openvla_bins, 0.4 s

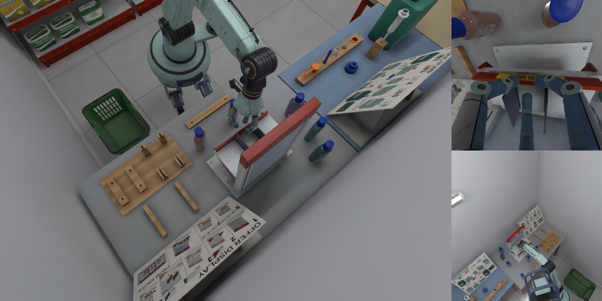R 60 -89 888, -11 55 82, 99 -2 15, 27, tips 0 -22 146, 19 11 146, -18 11 147. Base. Camera 975, 1 -35 -94

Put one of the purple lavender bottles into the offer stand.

165 80 97 112 135 131 93 128 120 128 135 132 128 121 132 128 128 128 128
